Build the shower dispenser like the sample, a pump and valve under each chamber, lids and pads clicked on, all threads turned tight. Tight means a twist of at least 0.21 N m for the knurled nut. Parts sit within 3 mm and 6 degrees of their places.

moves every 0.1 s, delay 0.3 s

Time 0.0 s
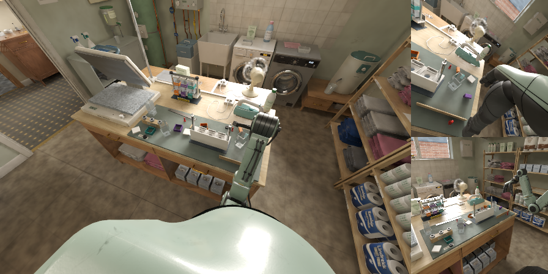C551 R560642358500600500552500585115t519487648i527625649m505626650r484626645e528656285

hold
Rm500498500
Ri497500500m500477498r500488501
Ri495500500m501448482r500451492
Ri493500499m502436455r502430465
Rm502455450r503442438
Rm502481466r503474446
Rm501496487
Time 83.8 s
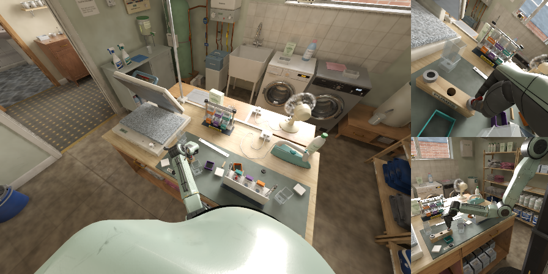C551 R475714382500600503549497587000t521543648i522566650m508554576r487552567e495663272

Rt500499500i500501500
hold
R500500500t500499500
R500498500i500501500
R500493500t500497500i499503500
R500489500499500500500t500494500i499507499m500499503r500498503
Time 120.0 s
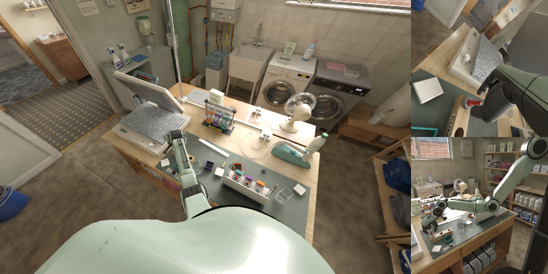C551 R443710399518596520427500568028t519523649i520589651m508552590r487549580e489654290

R500502499504498496500
Rt500501500
hold
hold
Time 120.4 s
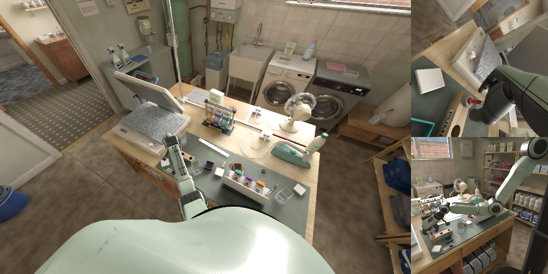C551 R443712399526591531423500564031t519521649i520590650m508552590r487549580e488656286

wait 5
R502495500t500503500i500497500
R504490501t500507500i500494500
R504489501t500510500i500491500
R504490501t500511500i501489500
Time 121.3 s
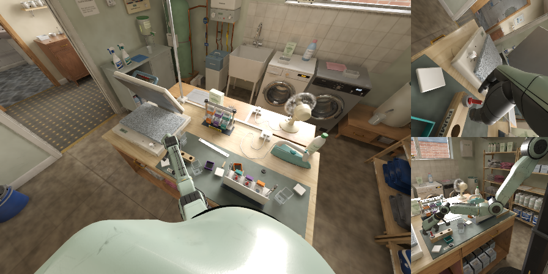C551 R444711399526591531423500564029t519523649i520590650m508552590r487549580e489656286

Rt500501500i500497500
R501498500t501507498i501492498m500500498r500500498
Rt500501500i500498500m500501500r500499500
Rt500502500i500497500r500499500
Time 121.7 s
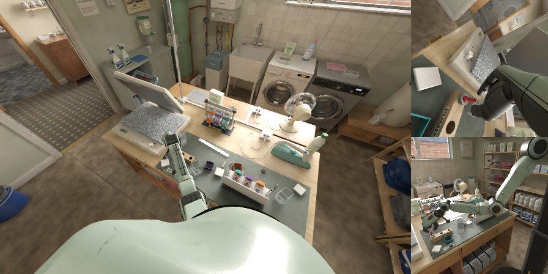C551 R445707399526591532423500564014t519533649i520580650m508552590r487549580e489656286

Rt500501501i500500501m500500501r500500501
Rt500504499i500496499m500500499r500501500
Rt501511497i502489497m500500496r500501497
Rt500499500i500501500m500500501r500501500
Rt500502500i500499500m500499500r500500499
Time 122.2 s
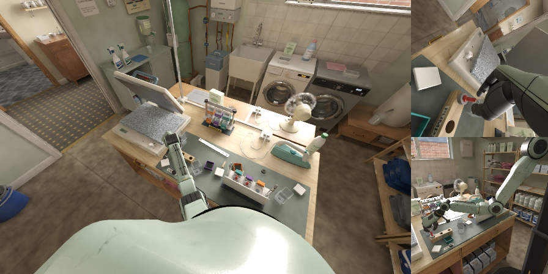C551 R445707399526591531423500564010t520536648i521577650m508553590r487548580e489656286

Rt499496502i499504502m500500502r500499502
Rt500501501i500499501
Rt500502501i500498501r500500501
Rt500505500i501496500
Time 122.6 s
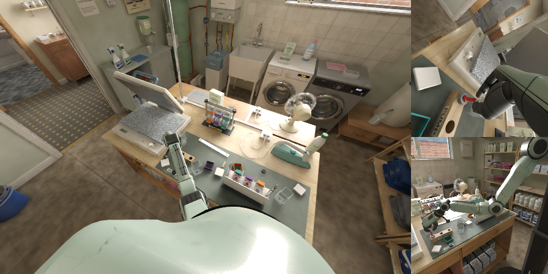C551 R445707399526591531423500564004t520540648i521573649m508552589r487549579e489656286

Rt500505500i501495500
Rt500505500i501495500
Rt500504500i500495500
Rt499504500i500495500
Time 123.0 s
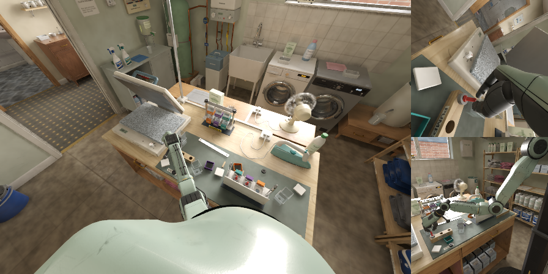C551 R445707399526591531423500564000t520543649i522570650m508553589r487548580e489656286

Rt499504500i500495500
R500500500t500504499i501494498
R499502501t501511496i502487495m500500497r500500497
R498503503t501505498i501494498m500500496r500500496
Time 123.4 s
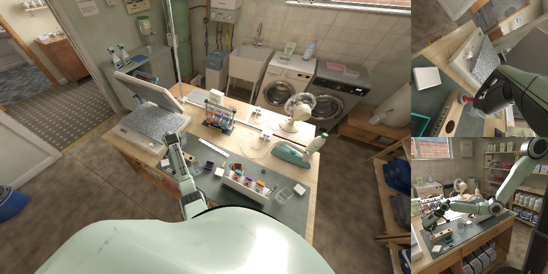C551 R445707399526591531423500564000t519547649i522565651m508553589r487549580e489656286

R499504502
R499505500t501503499i501496499m500500496r500500497
R498505498i501496499m500500496r500501497
R496505497
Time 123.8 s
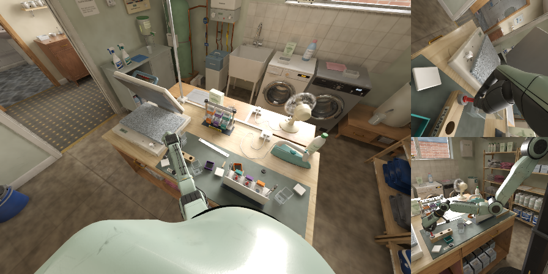C551 R445708400526591531423500564000t519548648i522563650m508553586r487549576e489655287

R495507497t500504499m500500499
R496510498
R498510499
R499509499t500503499i500497499
